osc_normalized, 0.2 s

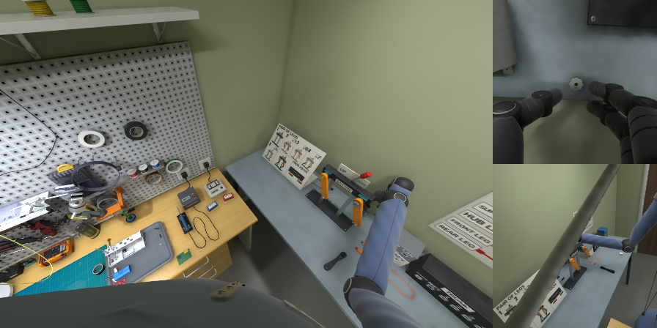R 800 -525 73, 5 -3 -100, 61 80 0, 35, tips 0 -30 177, 15 28 178, -15 28 178. Base. Camera 132 19 959, 65 22 -73, 32 -95 0

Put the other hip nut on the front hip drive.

[-0.003, 0.000, -0.112, 0.000, 0.000, 0.000, 0.53, 0.000, 0.000, 0.000, 0.000, 0.000, 0.000, 0.000, 0.000, 0.000, 0.000, 0.000, 0.000]
